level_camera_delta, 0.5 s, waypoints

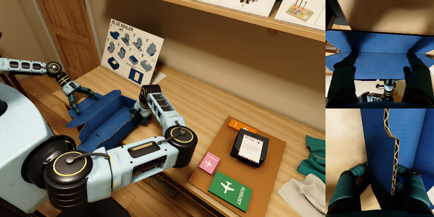R -107 721 632, -30 93 22, -75 -37 54, 26, tips 19 -21 131, 19 21 131, -19 22 131, -19 -21 131. L -392 712 714, 62 71 -34, 49 -1 87, 104, tips 19 65 131, 19 -55 135, -19 -66 131, -19 66 131. Base. Camera 743, 1 72 69, 100 -2 0

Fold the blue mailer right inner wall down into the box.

R500504500499500500501t500498500i500499499m500497500r500499500 L503503469500497499507t500500500i500486495m500500500r500501500 B500500500
